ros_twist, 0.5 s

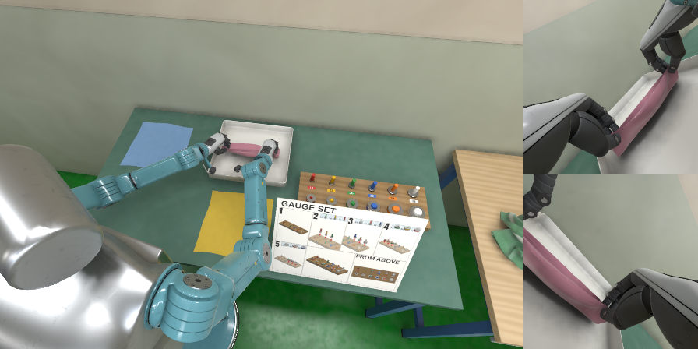R 676 -201 901, 42 -14 -90, 91 4 42, 1, tips 16 40 123, 21 56 125, 4 56 125. L 642 -8 900, 41 -13 -90, -89 15 -42, 2, tips 16 -40 122, 21 -56 124, 4 -58 124. Base. Camera 42 -395 1834, 48 19 -86, 33 -94 -2

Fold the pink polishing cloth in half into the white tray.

right_twist: {linear: {x: -0.034, y: -0.005, z: -0.030}, angular: {x: 0.00, y: 0.00, z: 0.00}}
right_gripper: {position: 0.000}
right_thumb: {thumb_x: 0.000, thumb_y: 0.000, thumb_z: 0.000}
right_index: {index_x: 0.000, index_y: 0.000, index_z: 0.000}
right_middle: {middle_x: 0.000, middle_y: 0.000, middle_z: 0.000}
left_twist: {linear: {x: -0.033, y: -0.005, z: -0.030}, angular: {x: 0.00, y: 0.00, z: 0.00}}
left_gripper: {position: 0.000}
left_thumb: {thumb_x: 0.000, thumb_y: 0.000, thumb_z: 0.000}
left_index: {index_x: 0.000, index_y: 0.000, index_z: 0.000}
left_middle: {middle_x: 0.000, middle_y: 0.000, middle_z: 0.000}
cmd_vel: {linear: {x: 0.000, y: 0.000}, angular: {z: 0.000}}
